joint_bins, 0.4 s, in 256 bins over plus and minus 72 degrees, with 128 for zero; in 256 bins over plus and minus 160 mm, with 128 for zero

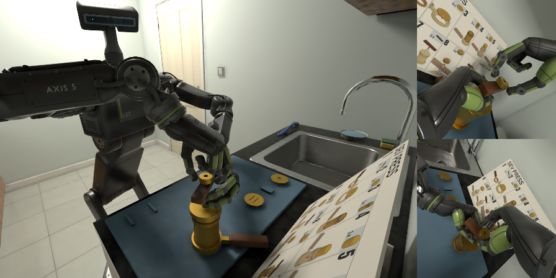R joints 103 52 -95 97 87 -59 19, 553 -199 199, 0 0 -100, 88 48 0, 33, tips 15 23 124, 24 71 125, 6 71 126, -10 40 66, -21 39 59. L joints 74 11 -99 77 -47 -14 -149, 554 -202 143, -8 -99 -14, -100 8 -1, 5, tips 16 -35 124, 25 -54 125, 7 -55 125, -11 -43 56, -22 -41 51. Torso joints 476. Base. Camera 743 -488 420, -49 79 -37, 85 52 -3

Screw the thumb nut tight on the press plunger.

128 128 128 128 128 128 128 17 130 141 124 126 123 126 128 123 125 128 128 126 129 128 126 128 128 128 128 128 128 128 0 128 128 128 128 128 128 128 128 128 128 128 128 128 128 128 128 128 128 128
